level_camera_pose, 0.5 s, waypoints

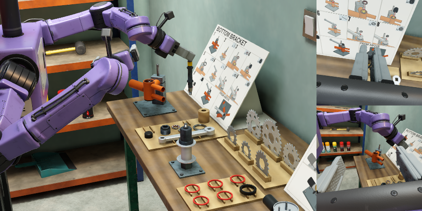R -130 430 1397, 1 7 100, 96 -29 1, 94. L 86 540 1727, 80 55 25, 30 0 -95, 12. Camera 1645, -1 38 92, 100 4 0
R467607599501507600596471501094 L521635682580555525530500405012

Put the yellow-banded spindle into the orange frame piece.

L485624703580555525530500405000
